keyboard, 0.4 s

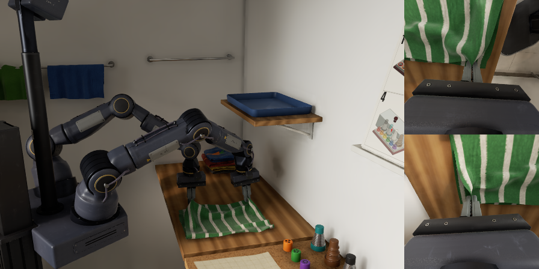R 181 683 1432, 13 99 3, -97 13 -22, 2. L -52 677 1395, -2 100 0, -97 -2 -22, 2. Base. Camera 729, 0 27 96, 100 1 0

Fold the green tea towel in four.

R> a1 f8 w7 k1 j2 x1 L> a2 f8 w6 k1 j1 x2
